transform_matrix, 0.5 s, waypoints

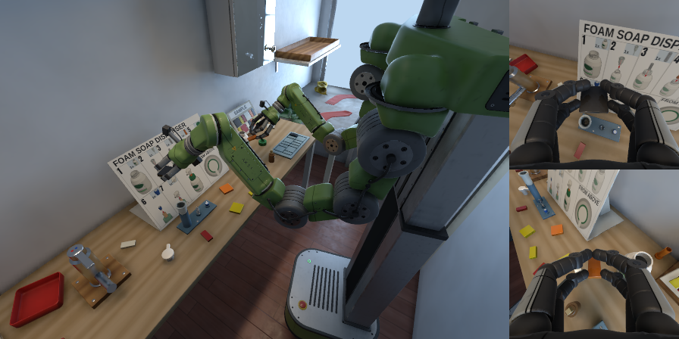R 517 -255 152, 57 52 -64, 67 -74 0, 0, tips 18 -9 143, 18 5 142, -18 17 146, -18 -16 146. L 658 196 263, 76 1 -64, 1 -100 -1, 13, tips 18 16 144, 18 -13 143, -18 -29 146, -18 29 146. Base. Camera 207 647 712, 25 -73 -63, -95 -31 -2
right matrix: 0.476 0.674 0.565 0.517 0.430 -0.739 0.519 -0.255 0.767 -0.004 -0.641 0.152; gripper: 0.000; thumb: 0.018 -0.009 0.143; index: 0.018 0.005 0.142; middle: -0.018 0.017 0.146; ring: -0.018 -0.016 0.146
left matrix: 0.644 0.007 0.765 0.658 -0.002 -1.000 0.010 0.196 0.765 -0.008 -0.644 0.263; gripper: 0.013; thumb: 0.018 0.016 0.144; index: 0.018 -0.013 0.143; middle: -0.018 -0.029 0.146; ring: -0.018 0.029 0.146
base: 0.000 0.000 0.000

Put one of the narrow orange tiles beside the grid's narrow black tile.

right matrix: 0.478 0.673 0.564 0.519 0.436 -0.739 0.513 -0.246 0.763 0.001 -0.647 0.153; index: 0.018 0.004 0.141; middle: -0.018 0.005 0.141; ring: -0.018 -0.005 0.141
left matrix: 0.645 0.005 0.764 0.660 0.003 -1.000 0.005 0.206 0.764 -0.001 -0.645 0.260; gripper: 0.012; thumb: 0.018 0.015 0.144; middle: -0.018 -0.015 0.143; ring: -0.018 0.015 0.143
base: -0.011 -0.036 -0.051
